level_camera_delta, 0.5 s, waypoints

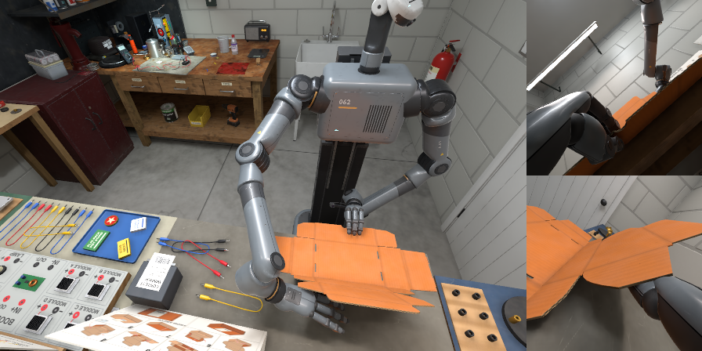R 92 784 244, 23 97 -7, 92 -24 -30, 27, tips 56 104 74, 33 142 96, 6 153 101, -22 144 97. L 293 825 524, -19 24 -95, 15 96 22, 0, tips 17 -38 123, 24 -53 124, 6 -51 124, -13 -49 121. Base. Camera 831, -3 70 71, 100 4 0

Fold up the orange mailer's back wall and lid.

R511506485499495500501t503499500i500500500m500500500r500500500 L493501492500500500500t500501500i500499500m500499500r500499500 B500500500
